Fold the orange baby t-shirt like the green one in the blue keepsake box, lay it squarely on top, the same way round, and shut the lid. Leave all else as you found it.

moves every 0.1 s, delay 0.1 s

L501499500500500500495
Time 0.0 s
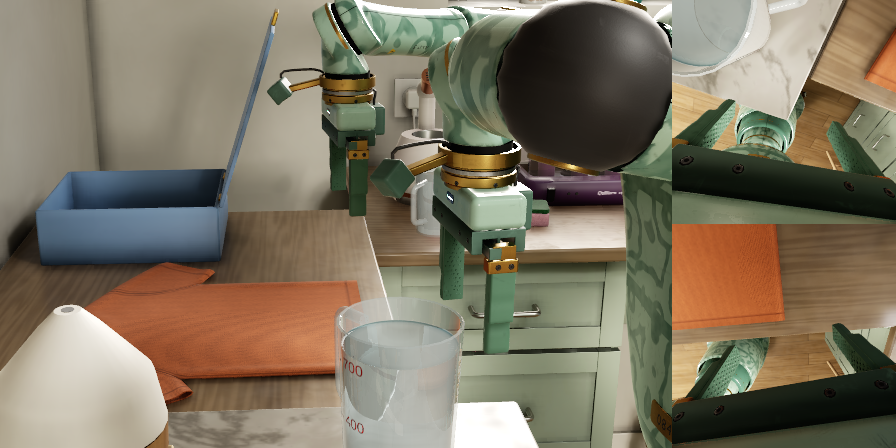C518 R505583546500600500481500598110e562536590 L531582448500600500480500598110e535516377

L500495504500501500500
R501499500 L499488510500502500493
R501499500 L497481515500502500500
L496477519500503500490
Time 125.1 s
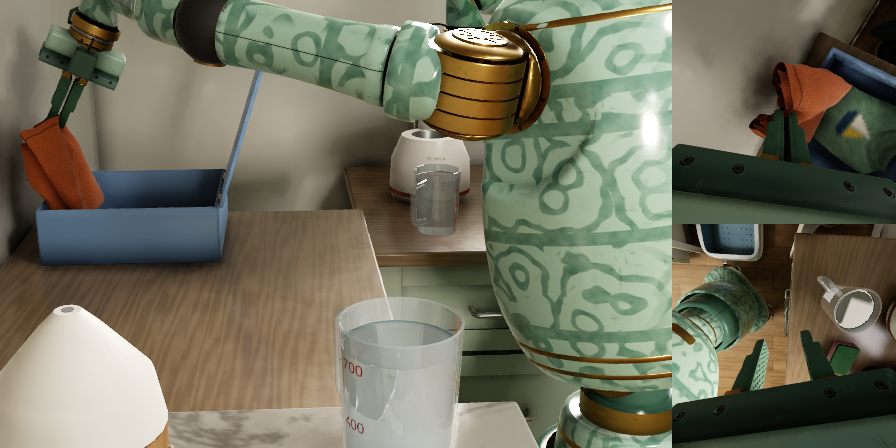C518 R550576615500600500467500595040e602534665 L398567590455589497586544527003e466525535

L501502499
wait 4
L501499500
hold
hold
hold
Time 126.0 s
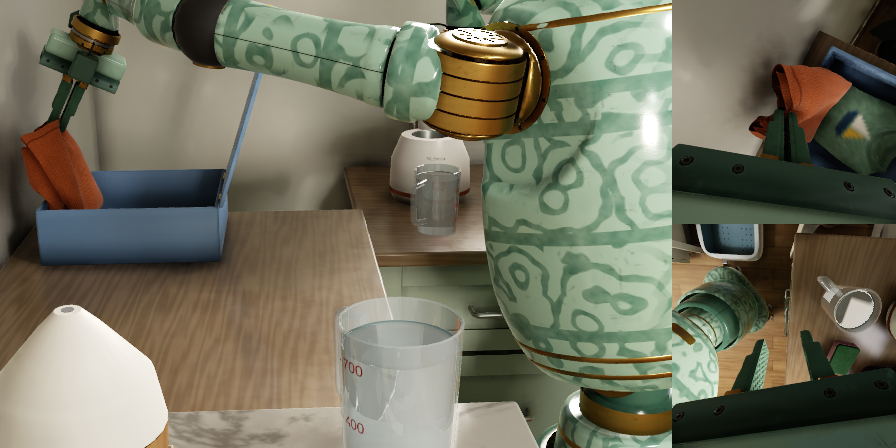C518 R550576615500600500467500595040e602534665 L398568590455589497586544527003e466525534

L501501500
L501504500
L501505500
L501505500
L501505499
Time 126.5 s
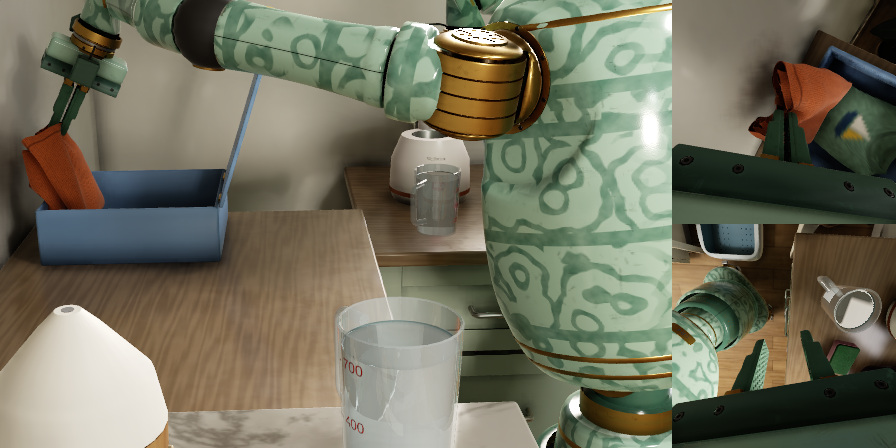C518 R550576615500600500467500595040e602534665 L398569590455589497586544527003e466526534

L501504499
L503502499
L506500500
L511499499500501500500
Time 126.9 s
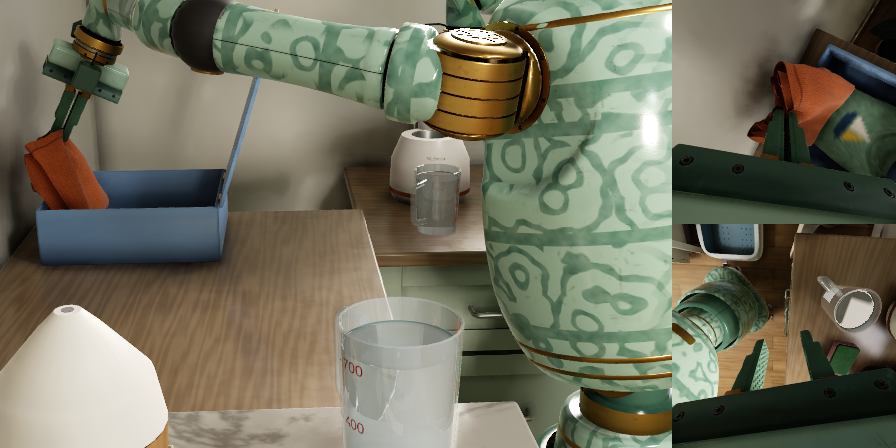C518 R550576615500600500467500595040e602534665 L399571590455589497586544527003e465527533

L515499499
L516499499499501500500e498493490
L517500500
L517500500499501500500
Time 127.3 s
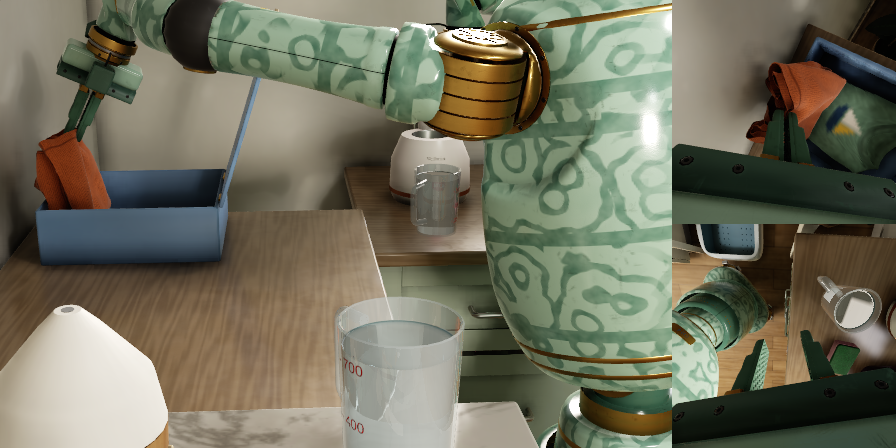C518 R550576615500600500467500595040e602534665 L405571590455589497586545525003e464525529

L516501499499502499500
L515502499
L515503499499502499500
L515503499499502499500
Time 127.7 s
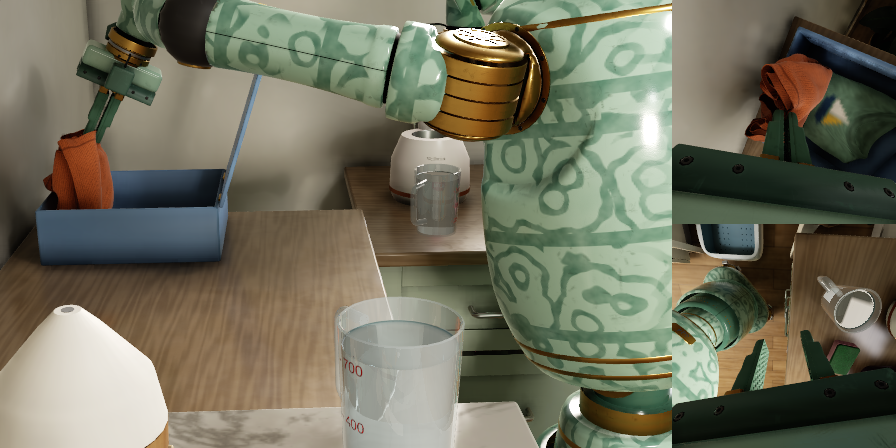C518 R550576615500600500467500595040e602534665 L412572590455589497586544523003e463524525

L515503499499502499500
L514504499499502498500
L513504499499502497500
L513505500499502497500
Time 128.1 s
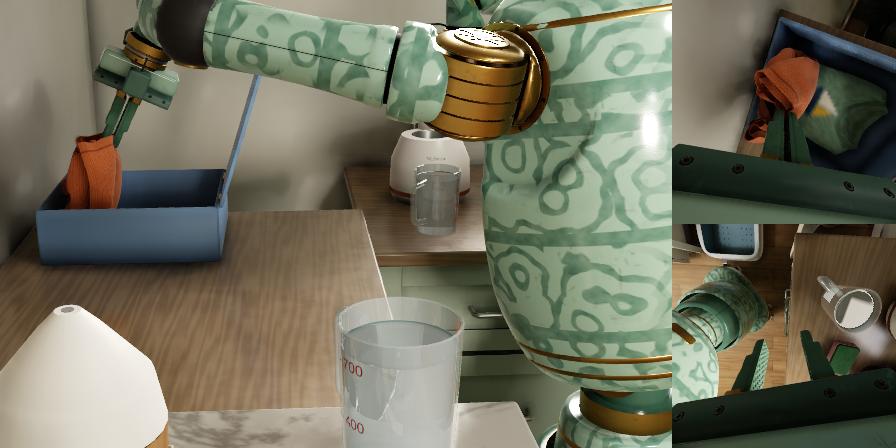C518 R550576615500600500467500595040e602534665 L418574590456590497588543520003e463524523

L512505500499501497500
L511506499499501497500
L510505499500502497500
L509505500500502497500
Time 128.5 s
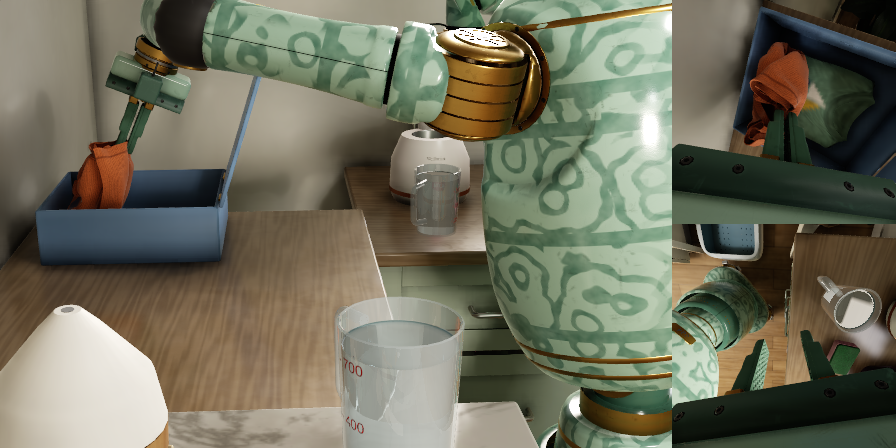C518 R550576615500600500467500595040e602534665 L423576590460592497590540517003e462524522

L508505500500501497500
L507505500
L506504499500501499500
L504502499499501499500
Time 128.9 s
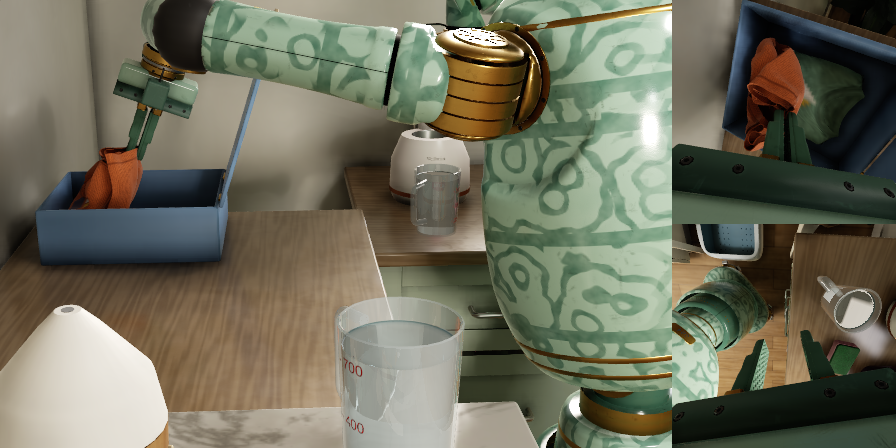C518 R550576615500600500467500595040e602534665 L426579590463593498592536516003e462525522

hold
hold
hold
hold
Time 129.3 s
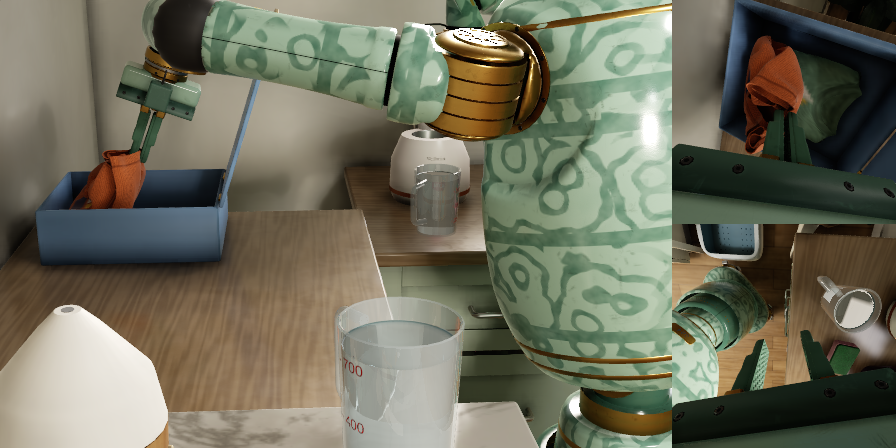C518 R550576615500600500467500595040e602534665 L427579590464593497592536515003e462525522

L503501499500500499500
L505503500500501498500
L506504500500501497500
L508505499500501496500
L509506499500501496500
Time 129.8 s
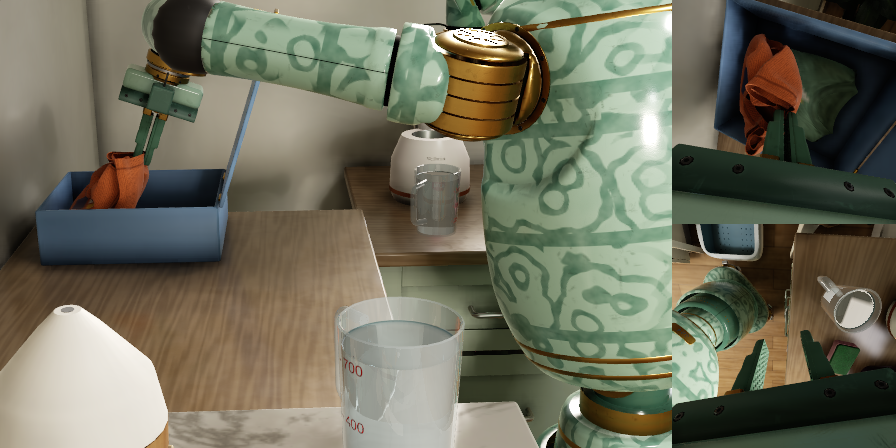C518 R550576615500600500467500595040e602534665 L429581590467594497593533514003e462526522

L509507500500502496500
L509508500500502495500
L509509499500502495500
L509509499500502495500
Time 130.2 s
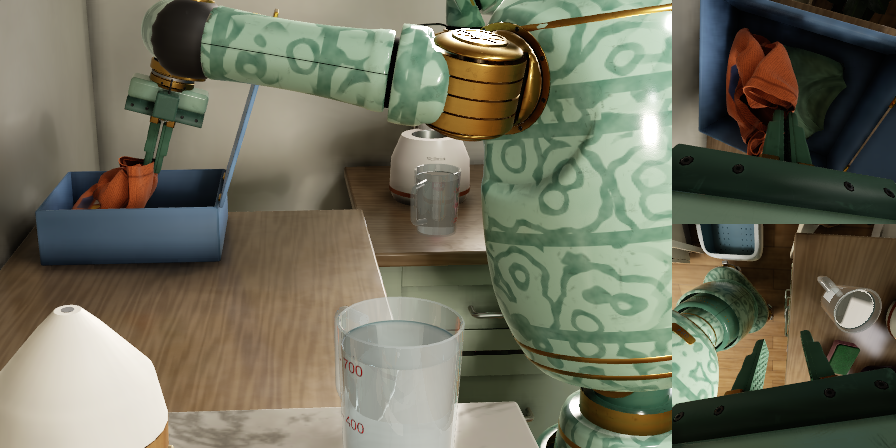C518 R550576615500600500467500595040e602534665 L432584590473596498596527512003e462527521

L509509500500502495500
L508509500500501495500
L507510499500501495500
L507511499500501496500
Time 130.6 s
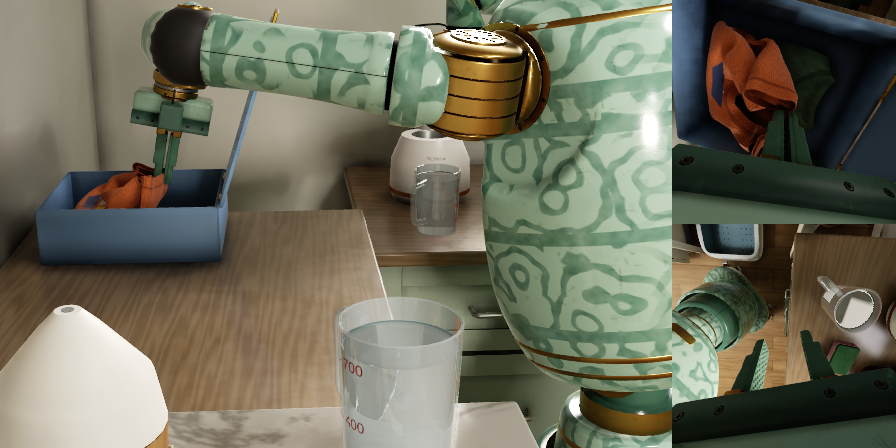C518 R550576615500600500467500595040e602534665 L436588590479598499597521509003e461529521

L506510500500501496500
L505509500500501496500
L505508499500501497500
L504507499500501497500
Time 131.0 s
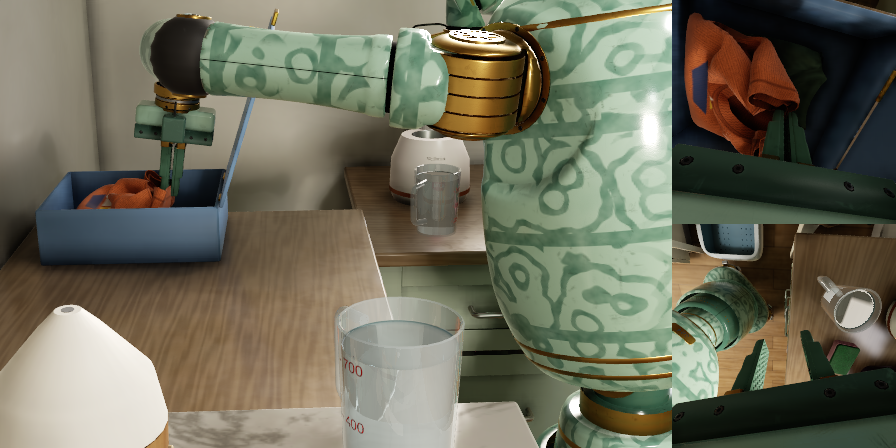C518 R550576615500600500467500595040e602534665 L438593590486599499599514508003e461532521

L503506500
L502503500
hold
hold
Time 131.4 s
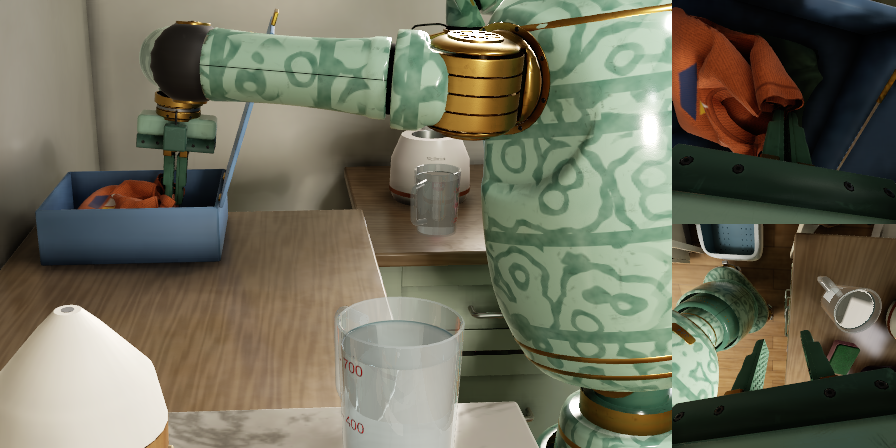C518 R550576615500600500467500595040e602534665 L440596590489599499599511507003e461534521

hold
hold
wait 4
L501501500501500498500
L502503500501500496500
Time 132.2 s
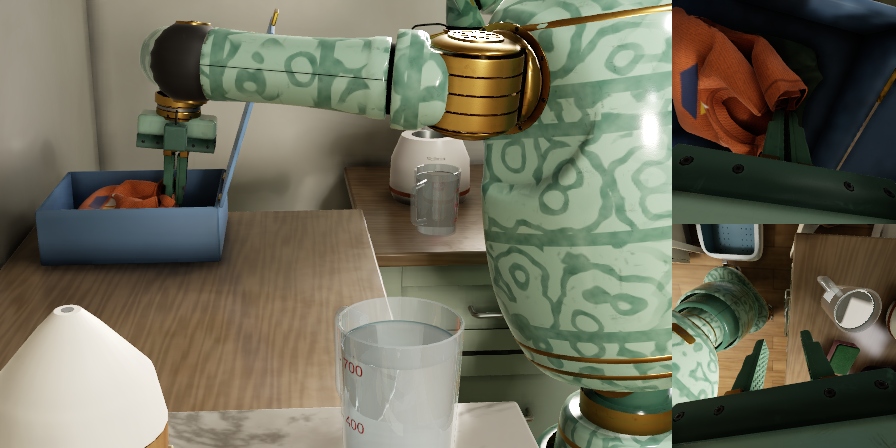C518 R550576615500600500467500595040e602534665 L440596590489599499599511507003e461534521

L503503499500500496500
L504502500500501497505
L503501500500500497500
L503500500500500496507
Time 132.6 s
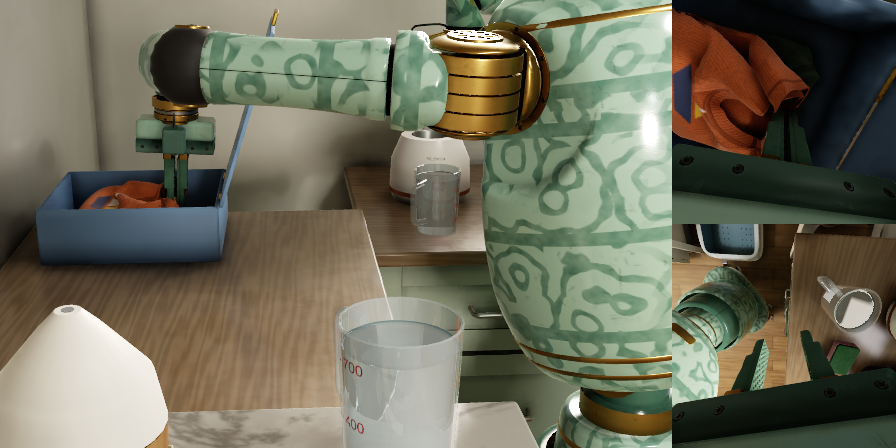C518 R550576615500600500467500595040e602534665 L441597590494600500600506507007e461535521

L504500500500500496500
L504500500500500496507
L504499500501500496500
L504499499501500496507
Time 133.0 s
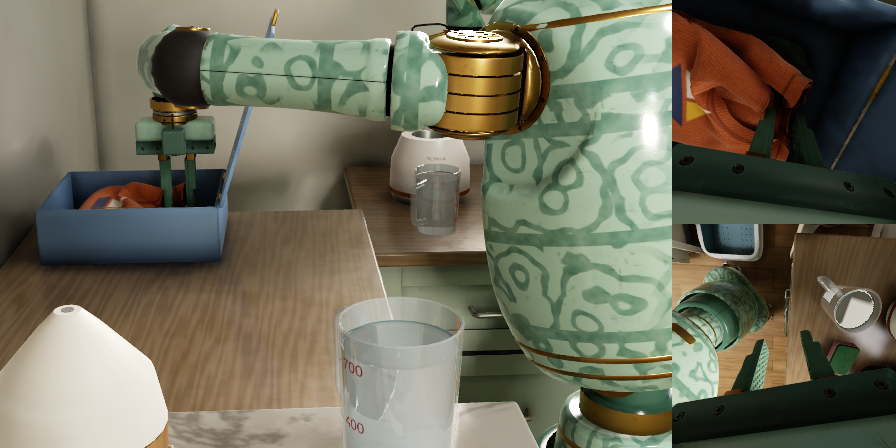C518 R550576615500600500467500595040e602534665 L442597590500600500600500507021e461535522

L504499499500500496500
L503499500500500496505
L503499500500500497500
L503497500500500498500
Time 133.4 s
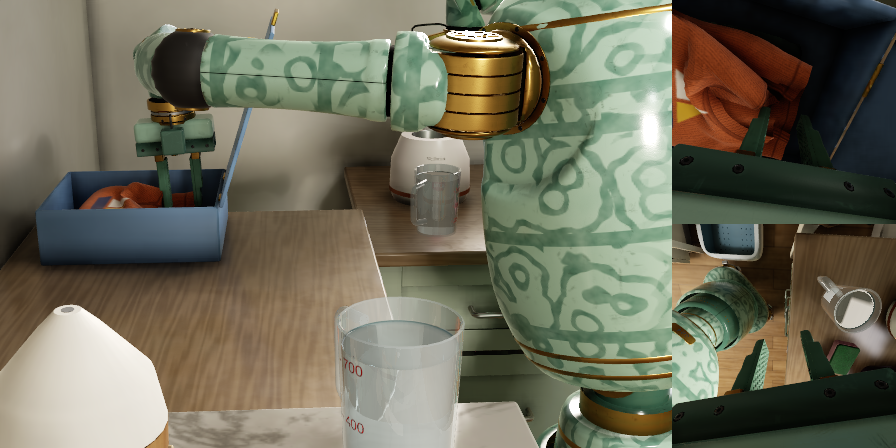C518 R550576615500600500467500595040e602534665 L443597590506600500600494507033e461536522

L502493500
L502490500
L502487499
L501485499500500499503
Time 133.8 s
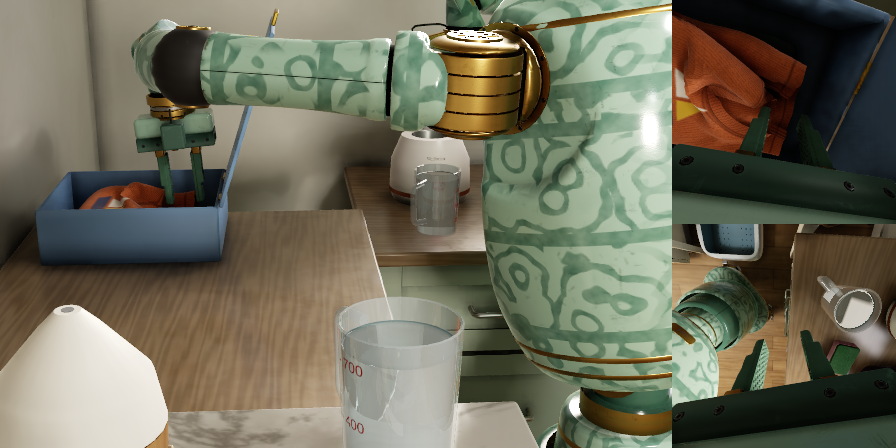C518 R550576615500600500467500595040e602534665 L444595591508600500599492507033e461535522

L500484500
L501485500500500500500
L500486499500500501500
L498485498
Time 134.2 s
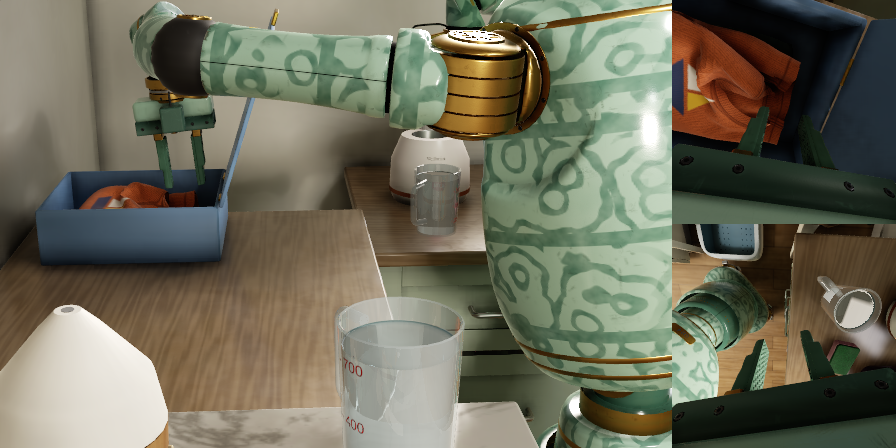C518 R550576615500600500467500595040e602534665 L445589591509600501599491507036e461532522

L496485498
L494486498500500501500
L494486498
L494486497
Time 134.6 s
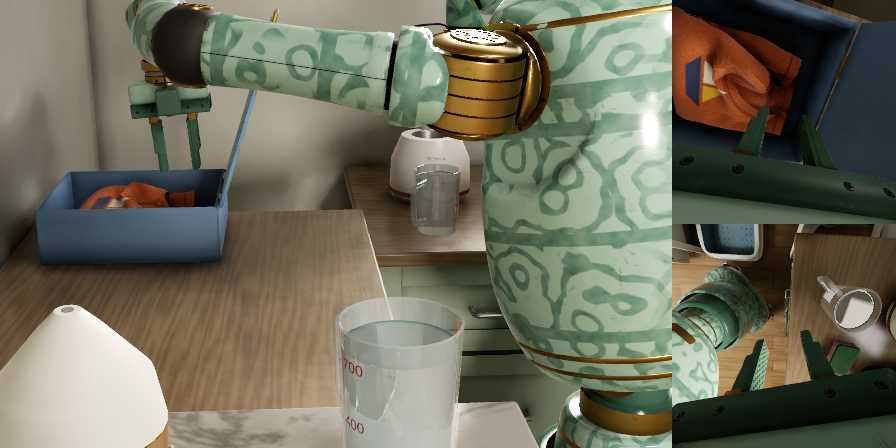C518 R550576615500600500467500595040e602534665 L443582590508600501599492507036e462529521

L496491498
hold
hold
L500499500500503501500
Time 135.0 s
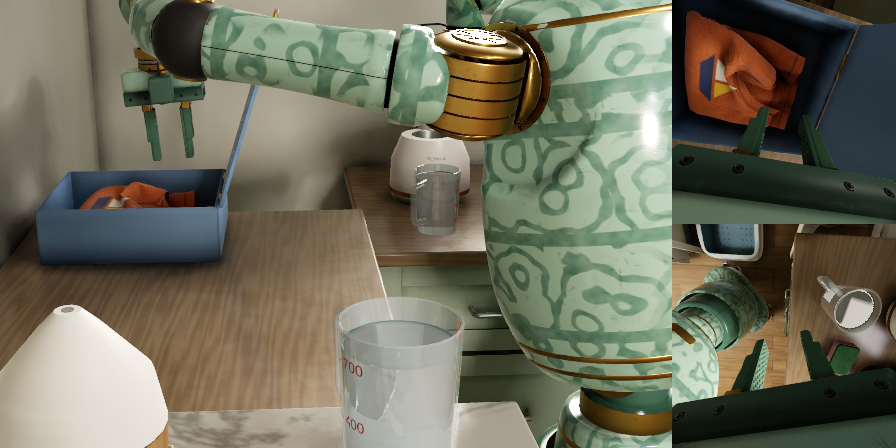C518 R550576615500600500467500595040e602534665 L441579589508600501599492507036e462527521

L500499501500507501500
L500500501500509500500
L499500501500510500500
L499500502501512501500e501498502
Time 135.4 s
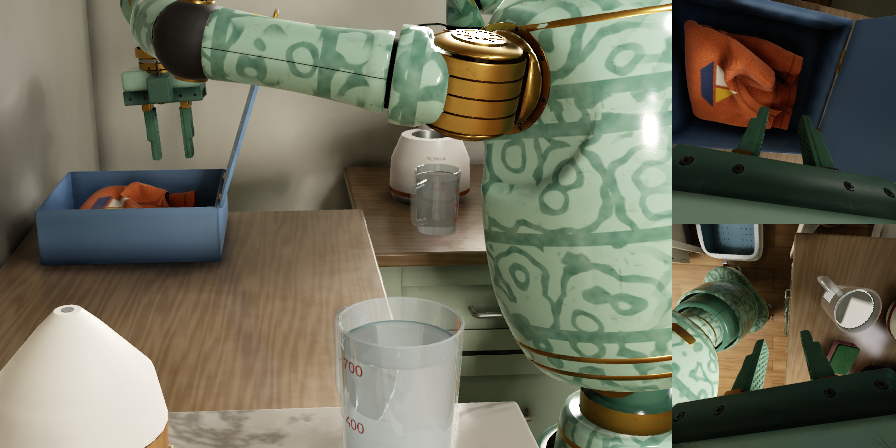C518 R550576615500600500467500595040e602534665 L441579590507600500600493498036e462527522

L499500502501513501500
L499499502500513501500
L499500502500514500500
L498500502501515500500
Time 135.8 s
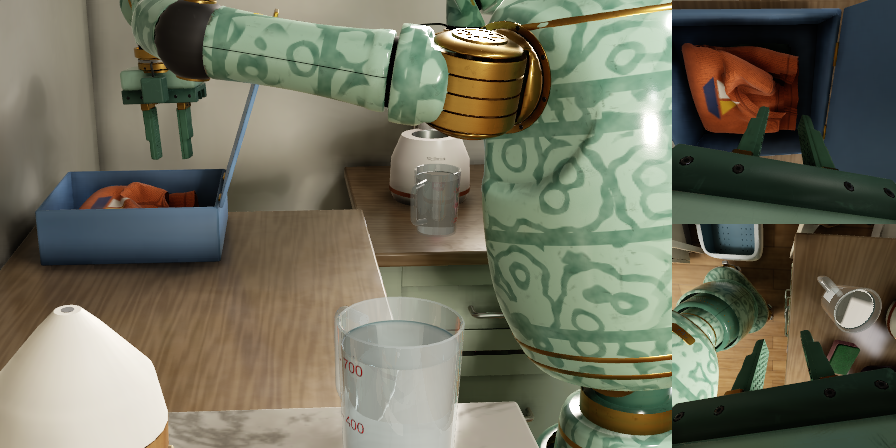C518 R550576615500600500467500595040e602534665 L440579590506600499598494479036e462527524

L498500502501516501503
L498500502501516501500
L499500502501517501500
L499500503501518501500
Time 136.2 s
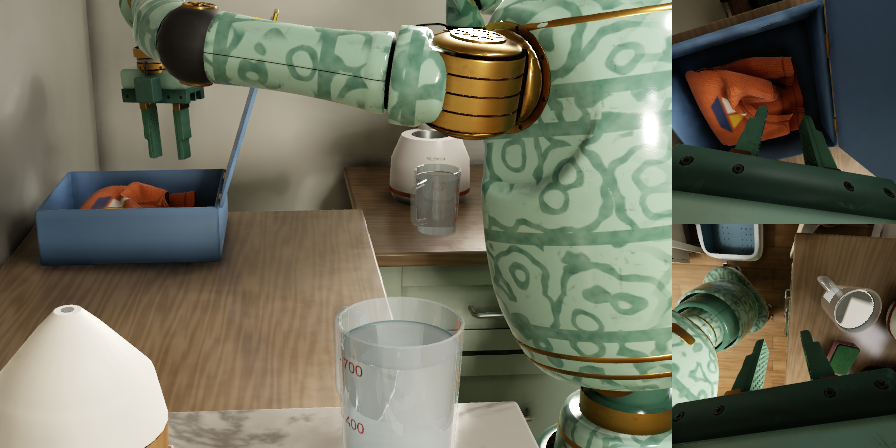C518 R550576615500600500467500595040e602534665 L439579591505600499590495456039e462529525

L498500503500518501500
L498500503500518501500
L498500502501518500500
L498500502501518500500
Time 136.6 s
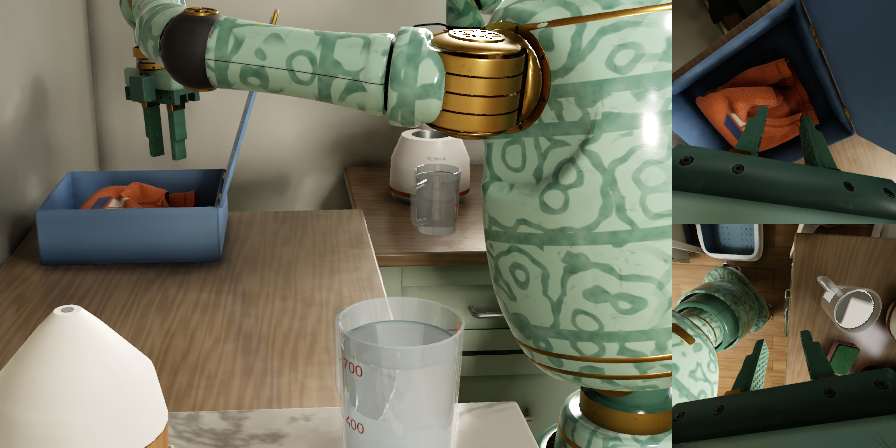C518 R550576615500600500467500595040e602534665 L438579593504600498577496436039e463531528

L498500503501518501503
L499500503501519501500
L499500503501519501500
L498500503501518501500
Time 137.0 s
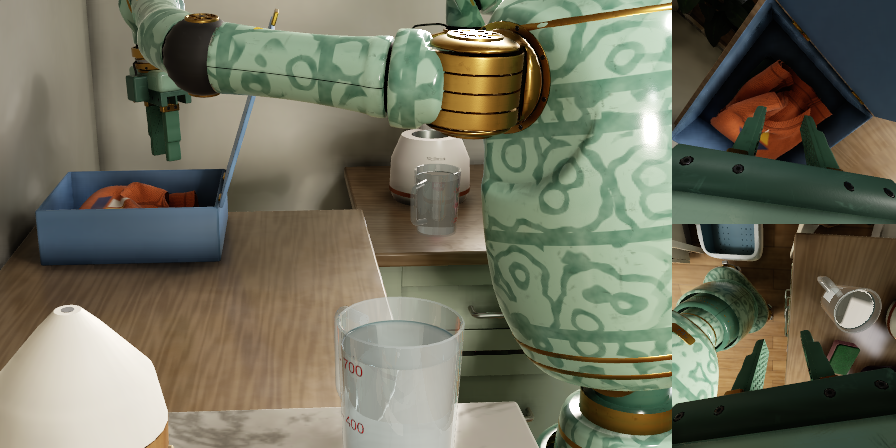C518 R550576615500600500467500595040e602534665 L437580594503600498553497415042e463533529

L498500502500517501500
L498500502500517501500
L498500503501517501500
L498500503501517500500
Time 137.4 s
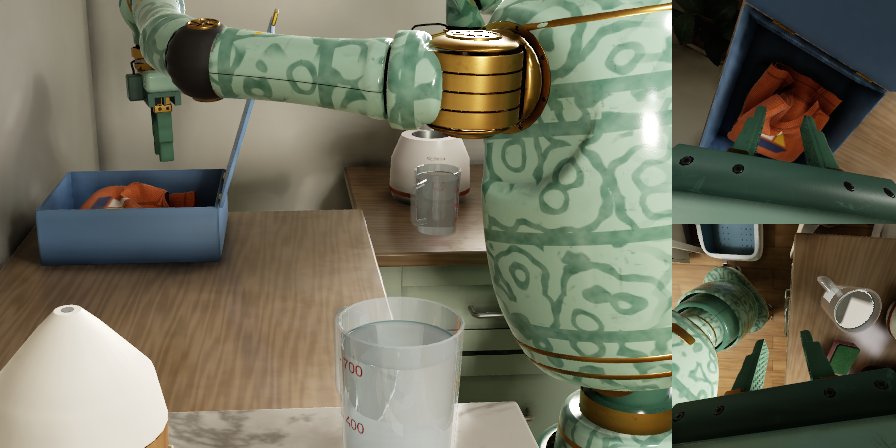C518 R550576615500600500467500595040e602534665 L436580595502600498528498404042e464535531

L498500502501516500503
L499499502501515501500
L499500502501514501500
L499500502500514501500
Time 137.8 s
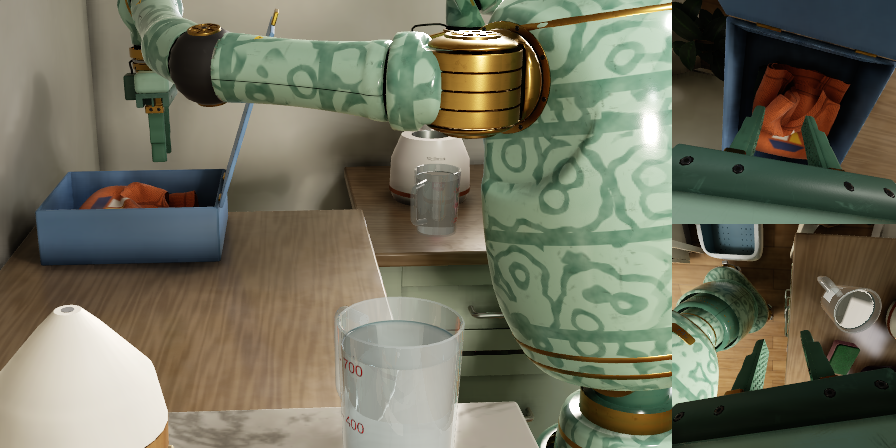C518 R550576615500600500467500595040e602534665 L435580596502600499506499400045e464536533

L499500502500513501500
L499499502501511500500
L499499502501510500500
L499500501501510501500
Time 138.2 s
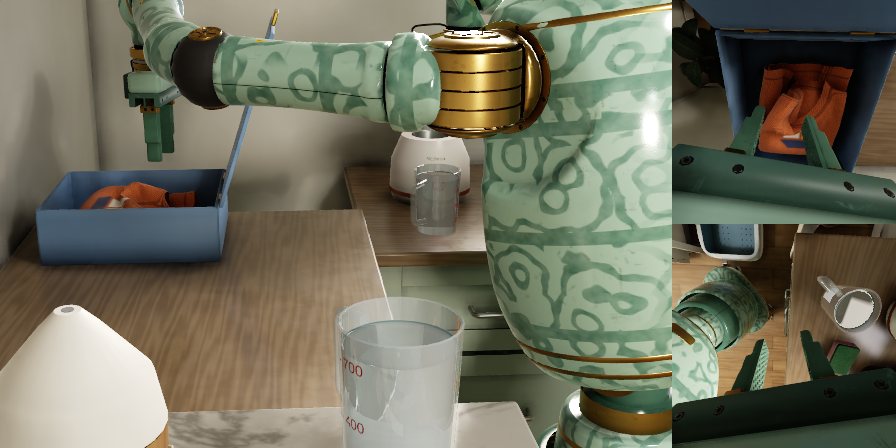C518 R550576615500600500467500595040e602534665 L435580598501600499484500401045e465537534

L500500501500508501500
L500500500500504500500
hold
hold
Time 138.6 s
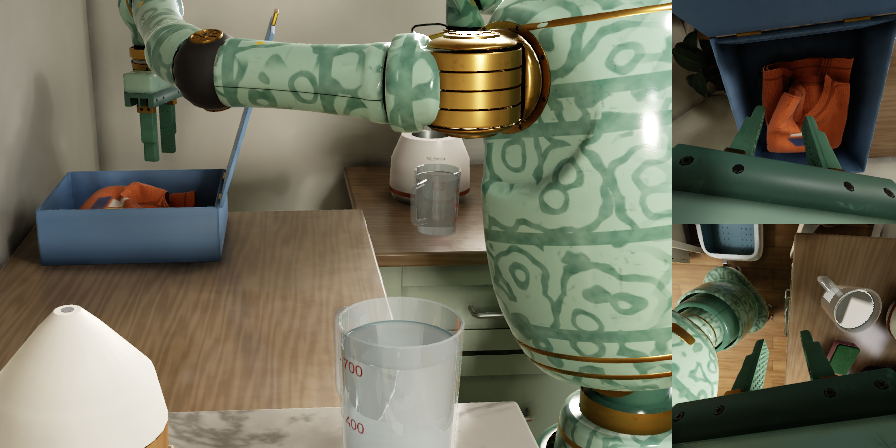C518 R550576615500600500467500595040e602534665 L434580598500600500472500404045e465538535

hold
L500503498
L500507497500500500505
L499509496
L499510495500500500504
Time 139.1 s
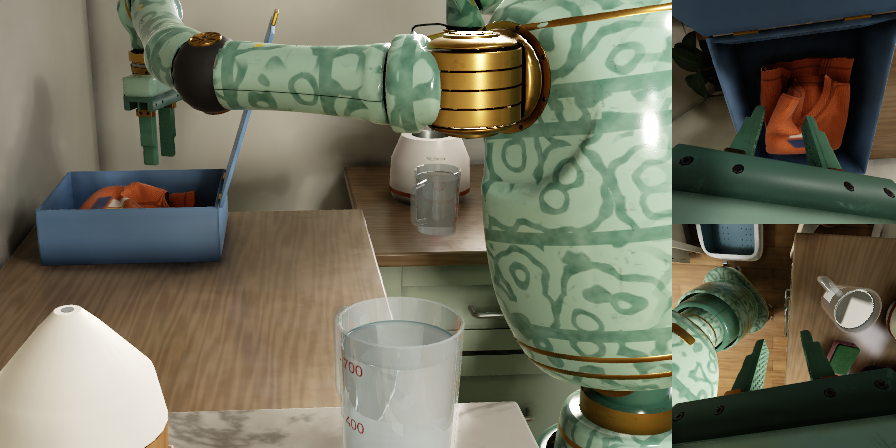C518 R550576615500600500467500595040e602534665 L434582598500600500472500404049e465539534

L499512495
L500513496
L500512497
L500512497
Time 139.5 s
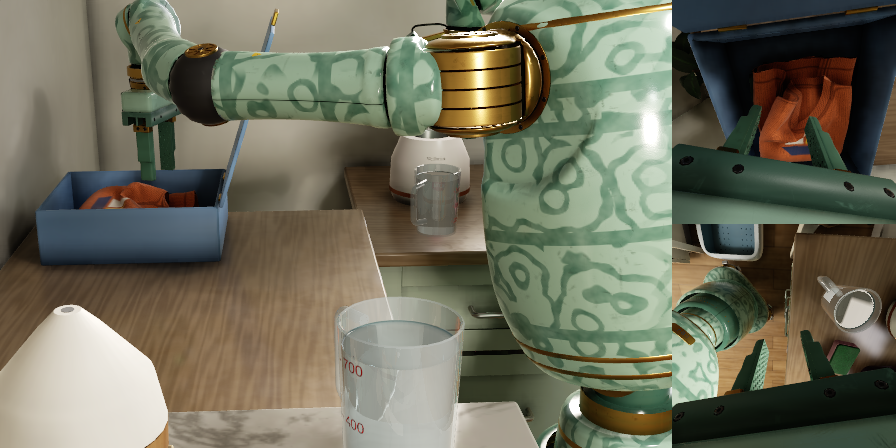C518 R550576615500600500467500595040e602534665 L434587596500600500472500404053e464542532

L500511498
L500511499
L501510499
L501508500
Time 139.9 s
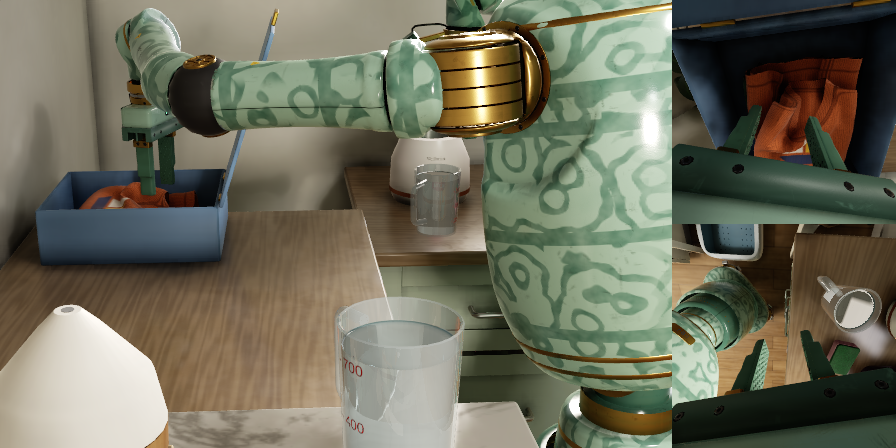C518 R550576615500600500467500595040e602534665 L433593595500600500472500404053e464545531

L500506499
L501504499
L501502500
hold
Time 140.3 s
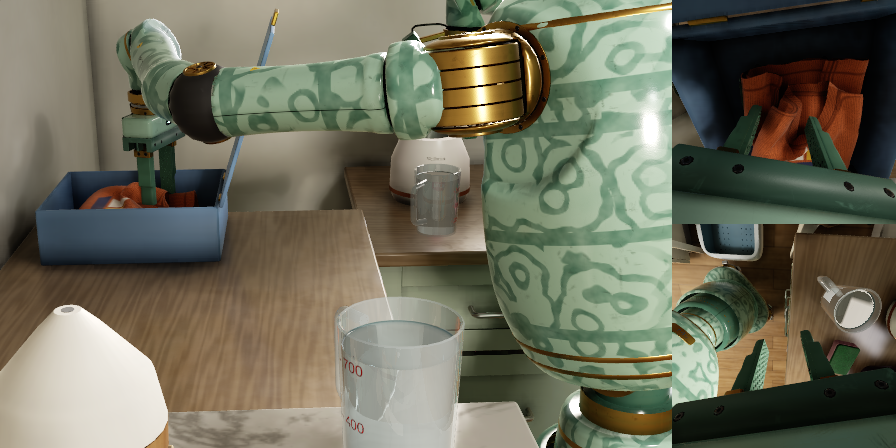C518 R550576615500600500467500595040e602534665 L433596595500600500472500404053e464547530

hold
hold
L500500500500500500493
L501500500500500500485
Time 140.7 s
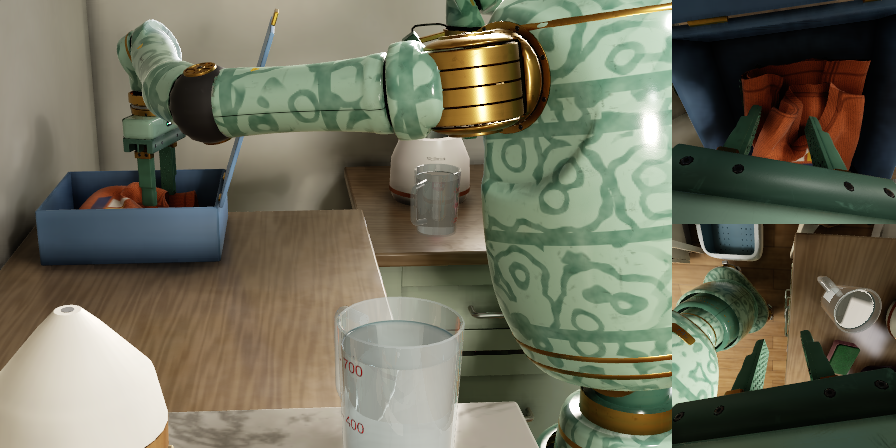C518 R550576615500600500467500595040e602534665 L433596595500600500472500404051e464547530

L501500501
L501500501500500500492
hold
L500500500500500500490
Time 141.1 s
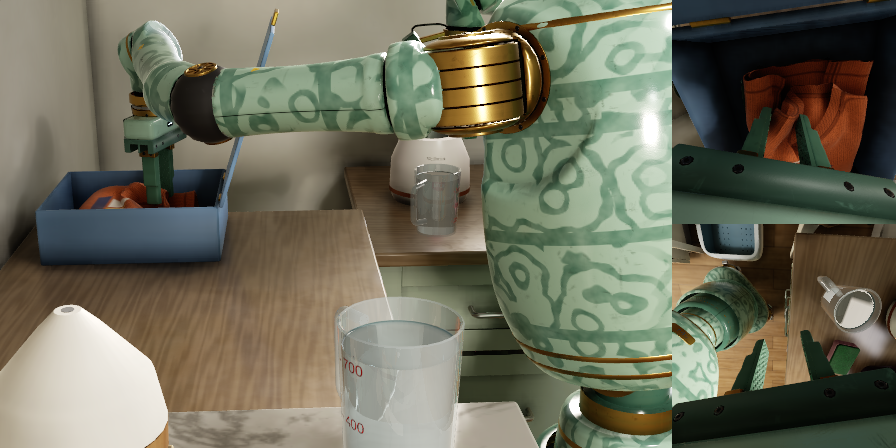C518 R550576615500600500467500595040e602534665 L434596596500600500472500404030e464547531

L500500501500500500490
L501499501500500500493
L501499501
L501499501500500501495
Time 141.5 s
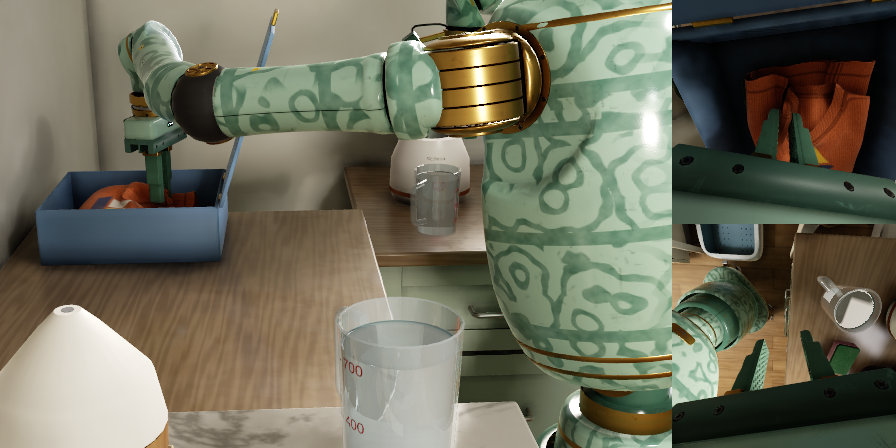C518 R550576615500600500467500595040e602534665 L434597596501600500472500404013e465547531

hold
L501499501500500500495
hold
L501500501
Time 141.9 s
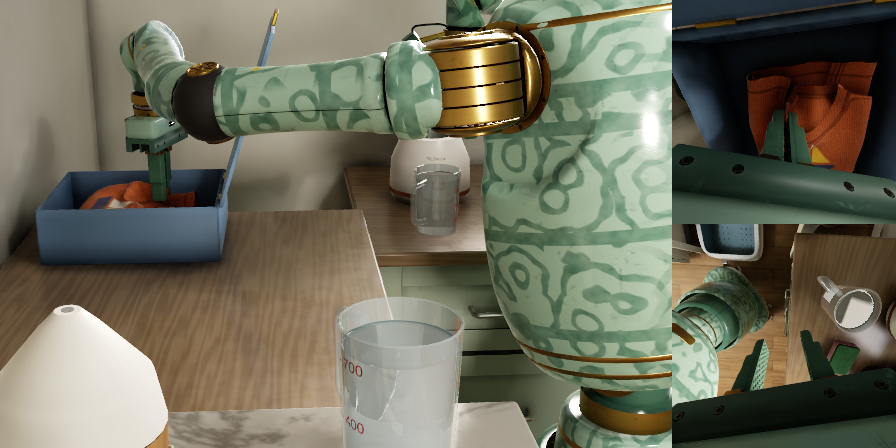C518 R550576615500600500467500595040e602534665 L434597597500600499472499404004e465547532

hold
hold
hold
L501497500500499500500
L501496501500498500500
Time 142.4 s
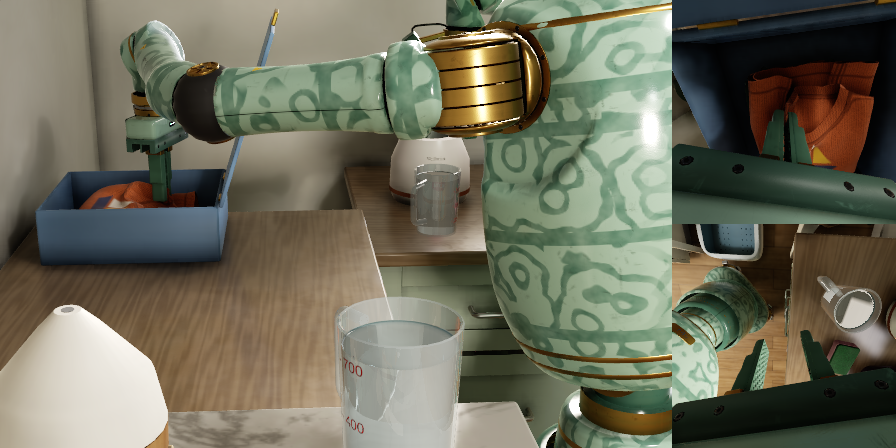C518 R550576615500600500467500595040e602534665 L434597597500600499472500404004e465547532

L502495501500498500500
L503495502500498500500
L503496502501496500500
L503497503500495500500
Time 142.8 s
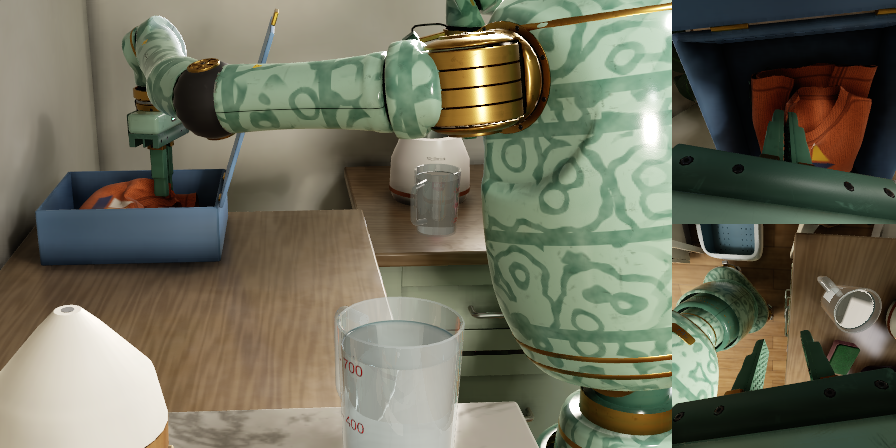C518 R550576615500600500467500595040e602534665 L435595598500600500476500403004e465546533

L504498503500494499500e500495502
L505499503500494499500
L504499503500493499500
L505499504500493499500
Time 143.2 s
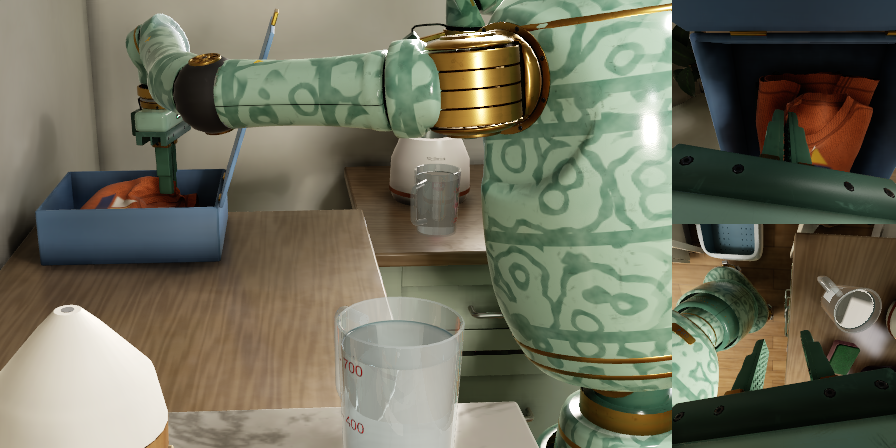C518 R550577615500600500467500595040e602534665 L436594599501600500485500401004e465545533

L506499504500493499500
L506499504500493499500
L506499504500493499500
L506500505500493500500
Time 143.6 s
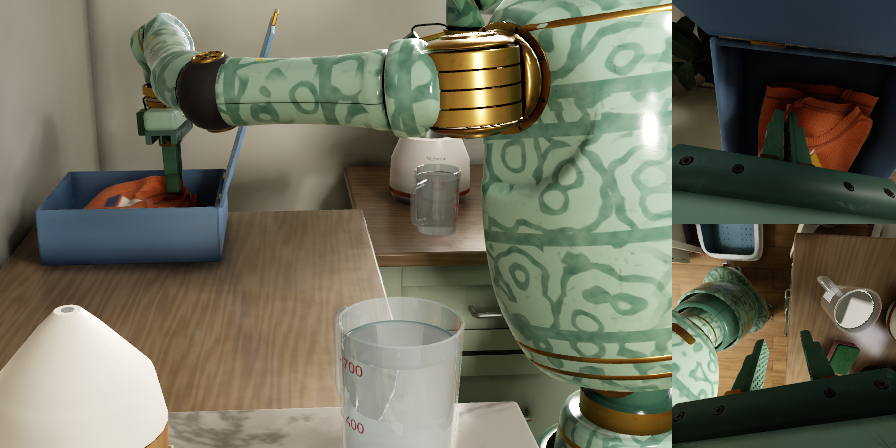C518 R550576615500600500467500595040e602534665 L439594601502600500495500400004e465544535

L506500505500494500500
L506499504500495499500
L505499503500495499500
L504499502500496499500
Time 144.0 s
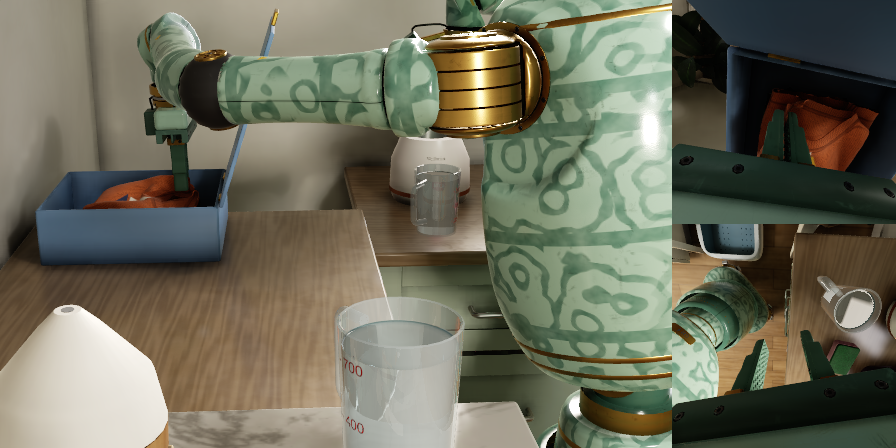C518 R550576615500600500467500595040e602534665 L441594603503600500504500400004e466544536

hold
L501499500500499500500
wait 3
L500501500
L500502501500500500510
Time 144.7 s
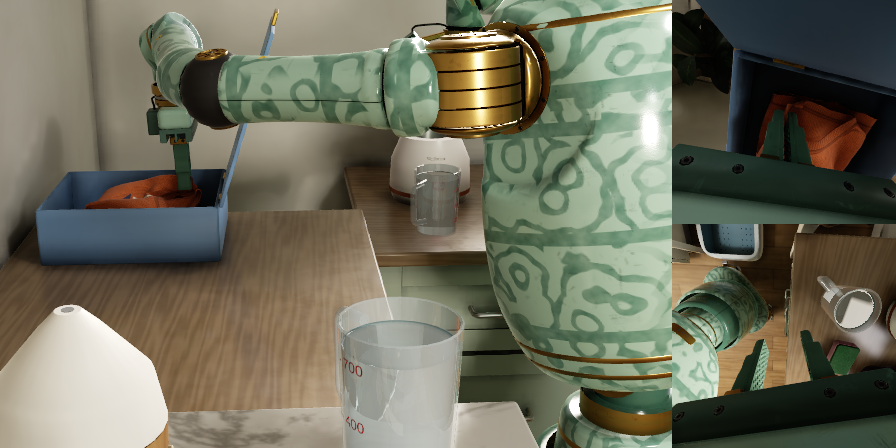C518 R550576615500600500467500595040e602534665 L442594604504600500507500400004e466544537

L501501502500500500504
L501500502500500501497
L500500503
L500500504500500500509
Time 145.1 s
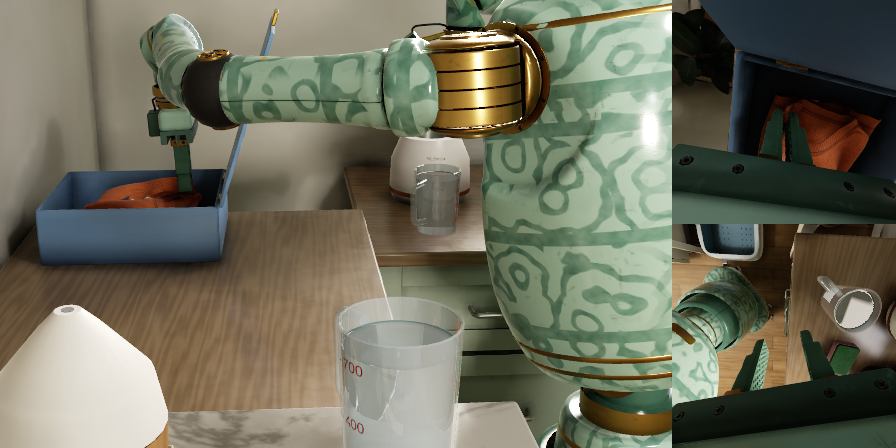C518 R550576615500600500467500595040e602534665 L442595605503600500507500400011e467544538

L500499504
L500499504500500500506
hold
L500499502
